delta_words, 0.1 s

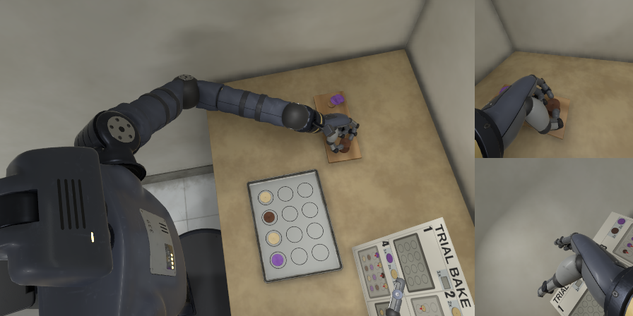R 244 722 6, 62 -17 76, 76 -11 -64, 96, tips 15 -12 123, 21 106 124, 4 106 125, -13 107 122, -28 104 102. L 198 1038 458, 35 85 -40, -75 0 -66, 14, tips 17 -25 107, 17 -66 108, 6 -43 69, -10 -41 61, -22 -40 56. Camera 1091, -11 92 38, 99 12 0

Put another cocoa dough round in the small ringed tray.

R right 0 L left 3 near 2 tipaway 0 close 2t500500499i500502499m500500500r500500500l500500500
